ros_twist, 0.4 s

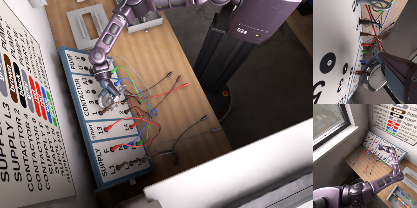R 562 -437 178, 98 2 -18, -10 88 -46, 1, tips 11 30 91, 15 50 94, 5 38 52, -8 37 46, -18 36 42. Base. Camera 750 -200 958, -33 -7 -94, -32 95 4

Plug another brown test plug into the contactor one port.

twist: {linear: {x: -0.007, y: -0.003, z: -0.003}, angular: {x: 0.01, y: 0.10, z: -0.03}}
gripper: {position: 0.000}
thumb: {thumb_x: -0.002, thumb_y: -0.001, thumb_z: 0.003}
index: {index_x: 0.000, index_y: 0.000, index_z: 0.000}
middle: {middle_x: 0.000, middle_y: 0.000, middle_z: 0.000}
ring: {ring_x: 0.000, ring_y: 0.000, ring_z: 0.000}
little: {little_x: 0.000, little_y: 0.000, little_z: 0.000}
cmd_vel: {linear: {x: 0.000, y: 0.000}, angular: {z: 0.000}}
